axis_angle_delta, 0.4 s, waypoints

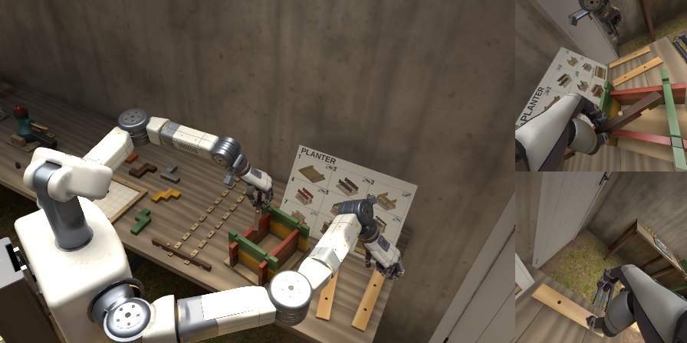R 748 -363 995, 0 0 -100, 41 -91 0, 54, tips 15 12 124, 24 81 125, 6 81 125, -10 40 66, -22 39 59. L 597 25 1038, 0 0 -100, -76 65 0, 8, tips 14 -34 124, 24 -57 126, 6 -58 125, -10 -43 56, -22 -42 51. Base. Camera -14 -735 1994, 47 60 -64, 80 -60 2

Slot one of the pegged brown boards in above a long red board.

right position: 0.0 0.0 0.0; gripper: 5.4; thumb: 0.0 0.0 0.0; index: 0.0 0.0 0.0; middle: 0.0 0.0 0.0; little: 0.1 0.0 -0.1
left position: 0.4 -9.4 -0.6; rotation: 0.00 0.00 -1.00 25.7; gripper: 0.0; thumb: 0.4 -2.6 -1.0; index: -0.3 1.4 -0.6; middle: 0.0 1.0 -0.5; ring: 0.0 0.0 0.0; little: 0.1 0.0 0.0
base: 0.0 0.0 0.0
